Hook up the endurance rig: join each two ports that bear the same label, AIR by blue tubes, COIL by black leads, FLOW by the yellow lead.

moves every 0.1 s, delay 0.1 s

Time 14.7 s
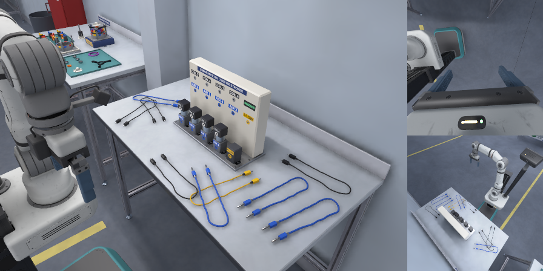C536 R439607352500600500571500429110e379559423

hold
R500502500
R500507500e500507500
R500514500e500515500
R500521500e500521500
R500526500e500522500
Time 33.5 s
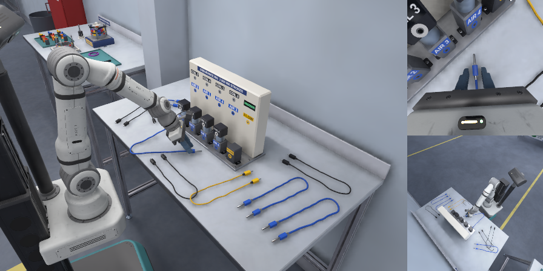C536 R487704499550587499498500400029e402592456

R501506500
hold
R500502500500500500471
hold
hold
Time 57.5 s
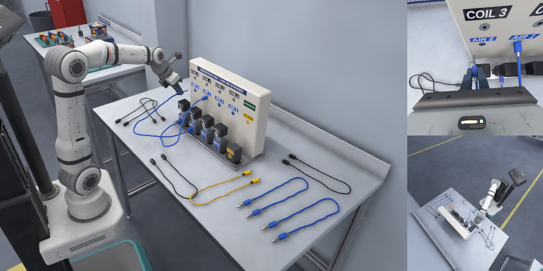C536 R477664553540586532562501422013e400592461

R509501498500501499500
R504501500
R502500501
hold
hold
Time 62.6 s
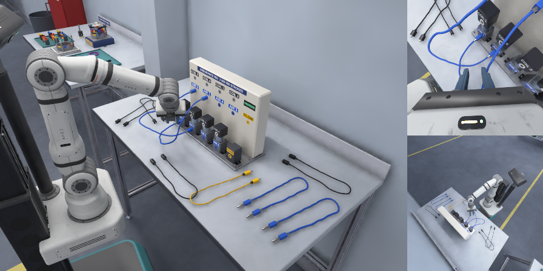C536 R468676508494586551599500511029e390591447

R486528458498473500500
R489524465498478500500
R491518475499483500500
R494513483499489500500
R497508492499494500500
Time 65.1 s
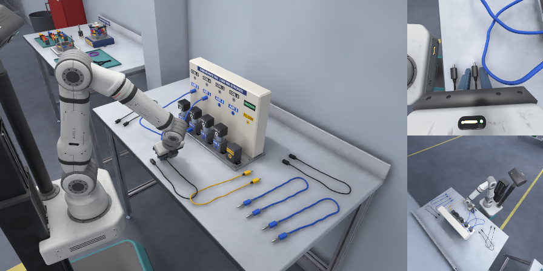C536 R459705489471587541581500558014e408592451

hold
hold
hold
hold
hold
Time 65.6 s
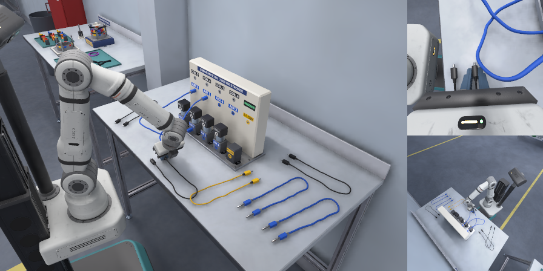C536 R459705489471587541581500558013e408592451

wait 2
R499491500
R501478499
R506465496500502500500
R513459491500505500500
R523459486500508500500
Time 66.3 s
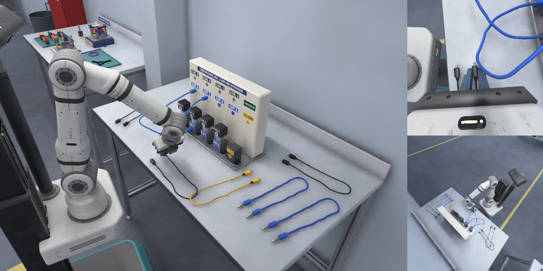C536 R460697489471587541582500557013e403592450

R530462481500510500500
R535462479500512501500
R535460479500513501500
R533457480500513500500
R531456481500514500500
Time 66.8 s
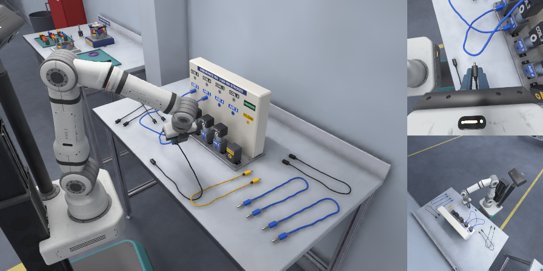C536 R477674478480587546592501539013e401591447

R530454483500514500500
R529453484500513500500
R528451485500513500500
R527450487500514500500
R525450488500514499500
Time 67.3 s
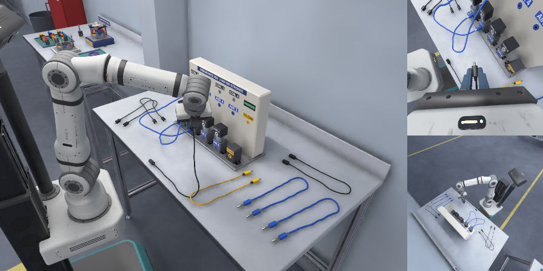C536 R491652470491587549598501517013e403592446

R524449489500513499500
R522448489500513500500
R522447490500513500500
R521447491500513500500
R519447492500513500500
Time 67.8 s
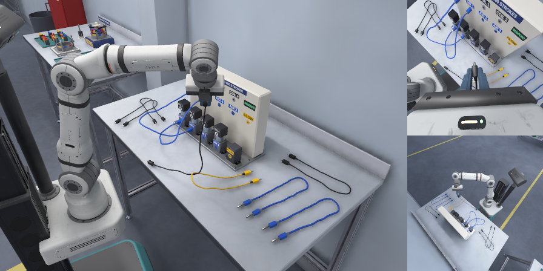C536 R503625464503587550600500493013e410593445

R517451494500512500500
R515455495500511500500
R512463497500509500500
R510471498500507500500
R505483499
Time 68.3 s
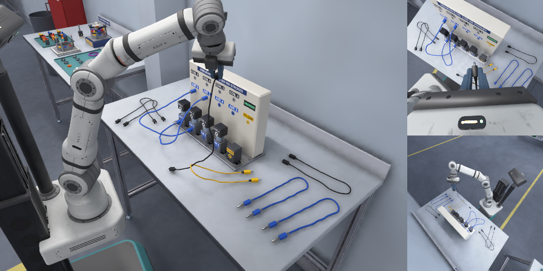C536 R512599461514587547596500471013e427598442

R502494500
hold
hold
R500499500
R500493500e498492500
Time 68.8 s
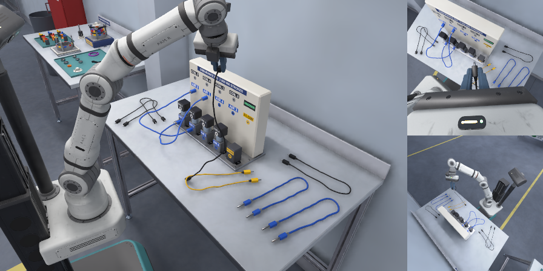C536 R513596460515587547595501470013e428599442

R500485500e498484500
R500478500e499478500
R500473500e503479499
R500472500e504479499
R500475500e502478500
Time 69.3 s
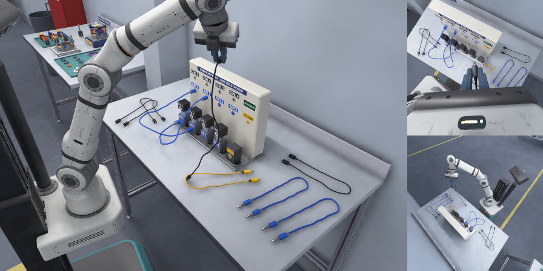C536 R513586460515587547595500470013e430589442

R500476500e500478500
R500476500e500477500
R500477500e499477500
R500480500e496476500
R500487500e492477501
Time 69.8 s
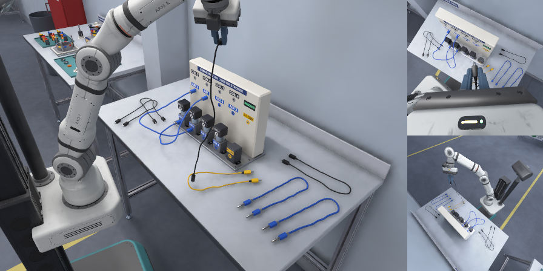C536 R513573461515587547595500470013e430577442

hold
hold
hold
hold
hold
